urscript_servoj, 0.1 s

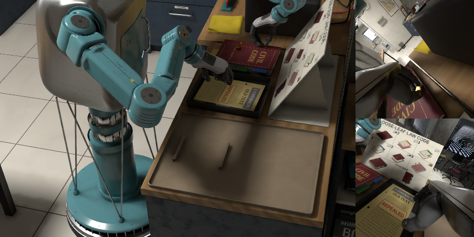R joints 75 31 -82 131 31 -89 104, 436 -21 103, 2 33 -94, 100 -6 0, 37, tips 15 11 124, 15 82 126, 6 43 74. L joints 90 29 -96 49 99 -113 -167, 516 324 47, 0 0 -100, 99 -15 0, 9, tips 17 -36 123, 23 -61 125, 6 -59 124. Torso joints 256. Base. Camera 806 -1446 1143, -27 73 -63, 95 30 -5
servoj([1.3173, 0.5360, -1.4324, 2.2790, 0.5409, -1.5469, 1.8070]) # right
rq_move(158) # right
set_thumb([0.015, 0.011, 0.124]) # right
set_index([0.015, 0.082, 0.126]) # right
set_middle([0.006, 0.043, 0.074]) # right
servoj([1.5782, 0.5099, -1.6727, 0.8639, 1.7201, -1.9716, -2.9178]) # left
rq_move(230) # left
set_thumb([0.017, -0.036, 0.123]) # left
set_index([0.023, -0.061, 0.125]) # left
set_middle([0.006, -0.059, 0.124]) # left
set_torso([0.256])
set_base([0.000, 0.000, 0.0000])

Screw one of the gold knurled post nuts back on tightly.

servoj([1.3178, 0.5346, -1.4325, 2.2791, 0.5410, -1.5486, 1.8075]) # right
set_thumb([0.016, 0.011, 0.124]) # right
set_index([0.015, 0.083, 0.126]) # right
set_middle([0.006, 0.044, 0.074]) # right
servoj([1.5504, 0.5224, -1.6064, 0.7875, 1.7836, -1.9635, -2.7529]) # left
rq_move(231) # left
set_thumb([0.017, -0.035, 0.123]) # left
set_index([0.023, -0.062, 0.125]) # left
set_middle([0.006, -0.060, 0.124]) # left
set_base([0.000, 0.000, 0.0001])
